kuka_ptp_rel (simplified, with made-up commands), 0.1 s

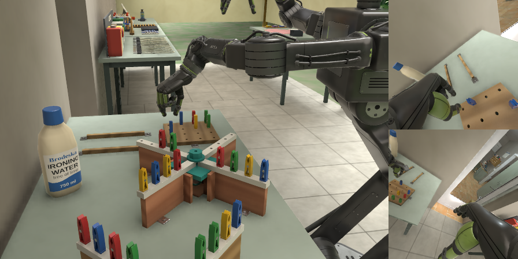R joints 102 80 -48 114 -87 108 -147, 353 -384 383, 0 0 -100, 100 0 0, 96, tips 15 -12 123, 21 106 124, 4 106 125, -13 107 122, -28 104 102. L joints 88 13 -94 78 52 -80 85, 599 19 101, 0 0 -100, -97 -24 0, 10, tips 15 -29 125, 15 -65 126, 7 -44 74, -10 -40 65, -21 -39 59. Torso joints 425. Base. Camera 506 1062 464, 1 -93 -38, -100 -1 0

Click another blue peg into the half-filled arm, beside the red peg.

L: PTP_REL {A1 -0.61, A2 -1.09, A3 -0.20, A4 -1.01, A5 -0.51, A6 0.25, A7 0.38}
L: GRIP(9.9)
